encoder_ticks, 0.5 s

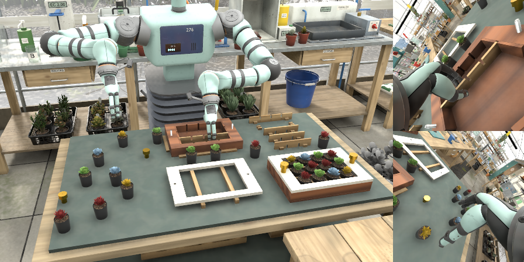R joints 53 83 -38 121 86 -84 78, 498 -302 174, 0 0 -100, 100 0 0, 81, tips 13 -10 103, 18 89 104, 3 90 105. L joints 66 32 -65 102 57 -99 104, 522 23 42, 5 2 -100, -99 10 -5, 19, tips 12 -24 105, 18 -56 105, 3 -55 105. Torso joints 235. Base. Camera 1617 -262 699, -85 18 -49, 21 98 0
2646,2993,1615,3424,3029,1094,2941,81,13,-10,103,18,89,104,3,90,105,2795,2409,1310,3209,2699,917,3235,19,12,-24,105,18,-56,105,3,-55,105,235,0,0,2048

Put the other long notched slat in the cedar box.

2647,2991,1614,3425,3028,1092,2943,81,13,-10,103,18,89,104,3,90,105,2832,2512,1365,3335,2840,821,3279,31,12,-18,104,18,-61,105,3,-62,105,236,0,0,2048
